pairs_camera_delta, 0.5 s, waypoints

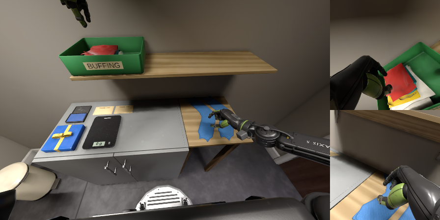R 247 57 582, -45 32 83, -17 -95 27, 17, tips 15 25 124, 15 69 125, 6 43 74, -10 40 66, -21 39 60. L -270 -306 374, -1 55 83, 9 83 -55, 14, tips 15 -27 124, 15 -67 125, 6 -44 74, -10 -40 66, -22 -39 59. Base. Camera 1382, 0 -67 -74

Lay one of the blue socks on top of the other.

R: position x=+6 y=+1 z=+2 rotation rx=+0.0 ry=-0.2 rz=+0.2 grip=+1 thumb thumb_x=+0 thumb_y=+0 thumb_z=+0 index index_x=+0 index_y=+0 index_z=+0 middle middle_x=+0 middle_y=+0 middle_z=+0 ring ring_x=+0 ring_y=+0 ring_z=-1 little little_x=+1 little_y=+0 little_z=+0 | L: position x=+9 y=-2 z=+0 rotation rx=+0.0 ry=-0.3 rz=+0.3 grip=+1 thumb thumb_x=+0 thumb_y=+0 thumb_z=+0 index index_x=-1 index_y=+0 index_z=+0 middle middle_x=+0 middle_y=+0 middle_z=+0 ring ring_x=+0 ring_y=+0 ring_z=+0 little little_x=+1 little_y=+0 little_z=-1 | base forward=+0 left=-87 turn_left=+0.0
